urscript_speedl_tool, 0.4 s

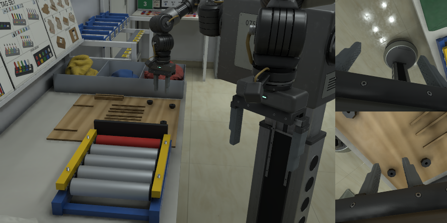R -9 567 1582, 0 100 0, -88 0 47, 42. L 178 320 591, 0 100 0, -68 0 73, 110. Base. Camera 691, 1 39 92, 100 -3 0

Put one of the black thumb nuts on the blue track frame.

speedl(in_tool([-0.154, -0.036, 0.110, 0.00, 0.00, 0.06]), a=5) # right
rq_move(157) # right
speedl(in_tool([0.000, 0.000, 0.000, 0.00, 0.00, 0.00]), a=5) # left
rq_move(0) # left
set_base([0.000, 0.000, 0.000])
